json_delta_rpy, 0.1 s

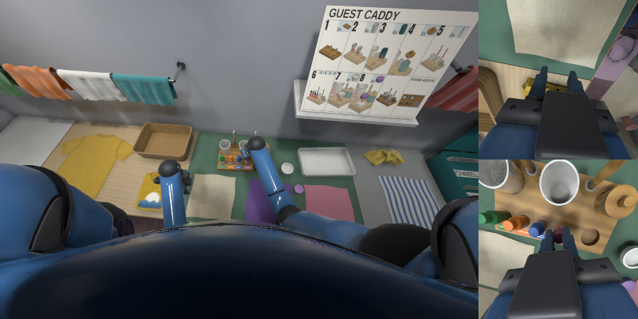R 538 -13 117, 28 13 -95, 44 -90 1, 20. L 328 284 126, 0 -1 -100, -100 0 0, 41. Base. Camera 95 5 901, 47 3 -88, 7 -100 0

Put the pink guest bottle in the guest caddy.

{"right": {"position": {"x": -0.7, "y": 0.0, "z": -2.1}, "grip": 0.15}}
